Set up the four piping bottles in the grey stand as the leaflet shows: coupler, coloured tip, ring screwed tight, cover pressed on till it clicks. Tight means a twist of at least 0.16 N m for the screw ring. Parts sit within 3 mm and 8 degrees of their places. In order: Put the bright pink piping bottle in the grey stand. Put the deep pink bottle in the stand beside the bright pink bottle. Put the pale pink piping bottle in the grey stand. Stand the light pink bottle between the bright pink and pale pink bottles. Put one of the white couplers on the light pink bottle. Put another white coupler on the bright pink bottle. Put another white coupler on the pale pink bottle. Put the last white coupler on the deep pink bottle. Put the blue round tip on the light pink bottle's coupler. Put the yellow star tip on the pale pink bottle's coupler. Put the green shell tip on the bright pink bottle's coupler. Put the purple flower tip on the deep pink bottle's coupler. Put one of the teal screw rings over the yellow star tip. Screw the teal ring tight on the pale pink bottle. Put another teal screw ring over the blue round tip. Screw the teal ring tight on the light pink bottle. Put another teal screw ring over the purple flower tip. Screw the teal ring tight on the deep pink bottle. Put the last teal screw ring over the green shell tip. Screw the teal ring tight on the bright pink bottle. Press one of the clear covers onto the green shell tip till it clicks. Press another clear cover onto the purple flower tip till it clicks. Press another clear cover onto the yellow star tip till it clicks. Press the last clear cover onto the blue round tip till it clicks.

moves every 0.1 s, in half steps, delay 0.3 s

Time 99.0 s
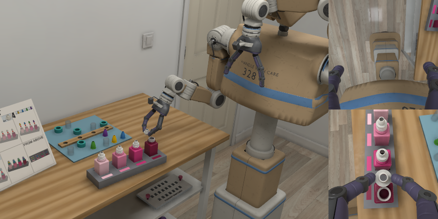C526 R498706608455584469443500582023t500480646i500520646e575685662 L580619559500600500429500571126t500575646i500426647e638549546

R528524523
R518516513
R507508504
R501508501
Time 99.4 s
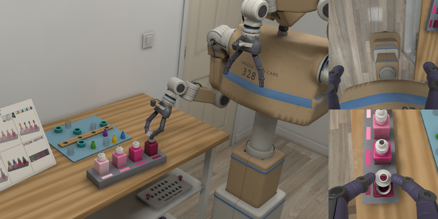C526 R502710611456584469443500582023t500480646i500520646e583684663 L580619559500600500429500571126t500575646i500426647e638549546

R501510501
R504510501
R504508501
R503506500
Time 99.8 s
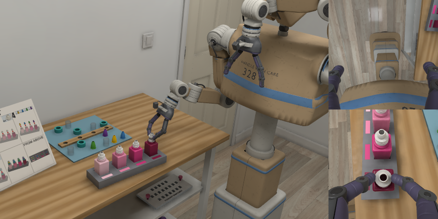C526 R504714613455584469443500582023t500480646i500520646e588684661 L580619559500600500429500571126t500575646i500426647e637549546

R501504501
Rt500507498i500489497
R503502500t500508498i500488497
Rt500510497i500486496
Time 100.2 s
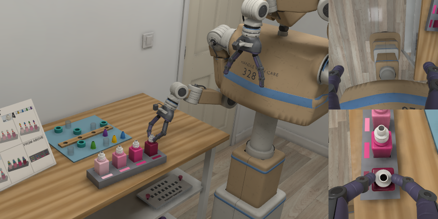C526 R504716613455584469443500582023t500480646i500520646e590683659 L580619559500600500429500571126t500575646i500426647e638549546

Rt500511497i500484495
Rt500509497i500487496
R503500500t500503499i500496499
Rt500499500i500501500
